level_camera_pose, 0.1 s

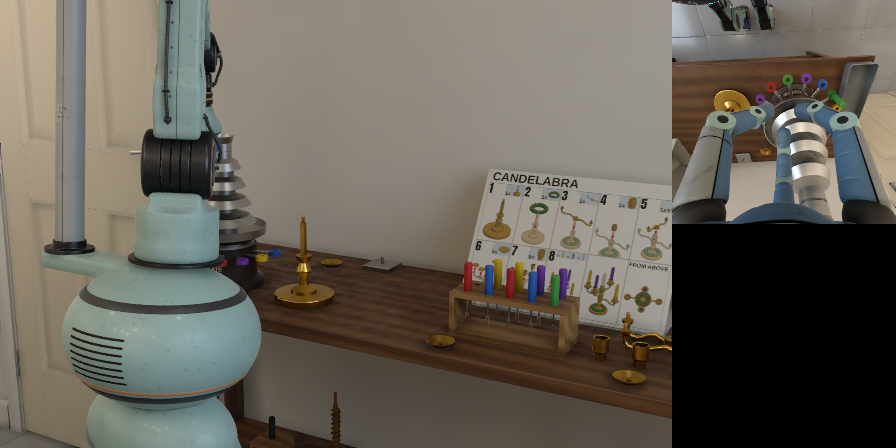R -284 357 1887, -2 100 1, -45 -2 89, 28, tips 0 -22 146, 19 11 146, -19 11 147. Base. Camera 626, 0 24 97, 100 0 0
R429589722498600501455498589028t500500500i500500500m500500500 B500500500

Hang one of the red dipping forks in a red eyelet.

R440590713499600501457499590028
